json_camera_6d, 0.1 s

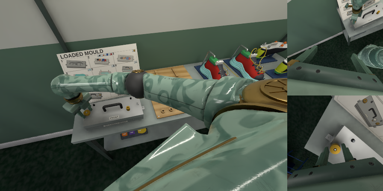R -299 88 603, 0 62 79, 45 -70 55, 41. L -449 131 142, -15 8 98, 88 45 10, 110. Base. Head -37 52. Camera 591, 0 -62 -79
{"right": {"position": [-0.299, 0.088, 0.603], "rotation": [-0.893, -0.354, 0.278, 0.450, -0.703, 0.550], "gripper": 0.041}, "left": {"position": [-0.449, 0.131, 0.142], "rotation": [0.440, -0.887, 0.142, 0.885, 0.455, 0.100], "gripper": 0.110}, "base": [0.000, 0.000, 0.000], "head": [-0.642, 0.907]}

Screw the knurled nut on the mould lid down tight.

{"right": {"position": [-0.298, 0.088, 0.604], "rotation": [-1.000, 0.018, -0.012, -0.022, -0.787, 0.616], "gripper": 0.041}, "left": {"position": [-0.449, 0.131, 0.142], "rotation": [0.440, -0.887, 0.142, 0.885, 0.455, 0.100], "gripper": 0.110}, "base": [0.000, 0.000, 0.000], "head": [-0.641, 0.907]}
